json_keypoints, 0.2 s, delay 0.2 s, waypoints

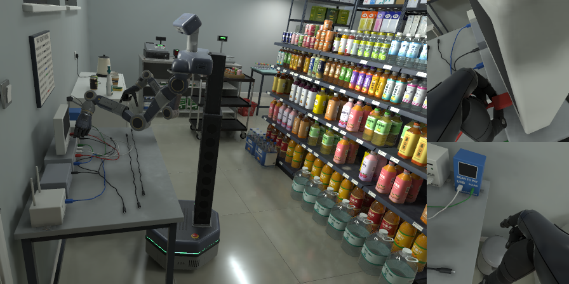R 441 -271 158, 0 34 -94, 100 1 0, 72, tips 15 -12 123, 15 106 124, 6 44 74, -10 40 66, -21 40 59. L 609 251 100, 34 8 -94, 26 -97 1, 0, tips 18 -38 106, 20 -47 107, 7 -47 65, -10 -42 57, -22 -41 51. Base. Camera 8 1782 752, -8 -93 -37, -99 4 10
{"right": {"points": [441.2, -311.8, 270.6, 395.1, -271.4, 157.6, 487.3, -270.5, 157.9], "thumb": [15.0, -12.4, 122.9], "index": [15.4, 105.6, 123.7], "middle": [6.3, 44.1, 73.8], "ring": [-9.7, 40.0, 66.1], "little": [-21.4, 39.5, 59.2]}, "left": {"points": [567.6, 241.3, 212.1, 611.6, 241.0, 100.0, 606.4, 260.3, 99.7], "thumb": [17.7, -37.8, 105.9], "index": [19.8, -47.4, 107.0], "middle": [6.5, -47.3, 64.8], "ring": [-9.7, -41.6, 56.6], "little": [-21.7, -40.9, 51.3]}, "base": [0.0, 0.0, 0.000]}

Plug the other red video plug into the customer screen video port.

{"right": {"points": [440.4, -311.7, 270.8, 394.8, -270.9, 157.8, 486.8, -270.8, 158.2], "thumb": [14.9, -12.1, 123.7], "index": [15.2, 105.3, 124.2], "middle": [6.3, 44.1, 73.9], "ring": [-9.8, 40.8, 66.0], "little": [-21.2, 39.4, 58.6]}, "left": {"points": [573.1, 239.1, 215.9, 617.5, 238.7, 104.0, 612.3, 258.0, 103.6], "thumb": [21.8, -62.4, 88.7], "index": [25.0, -27.2, 87.7], "middle": [6.4, -46.4, 64.3], "ring": [-10.7, -42.6, 55.6], "little": [-21.3, -40.7, 51.3]}, "base": [-0.2, -0.1, 0.000]}
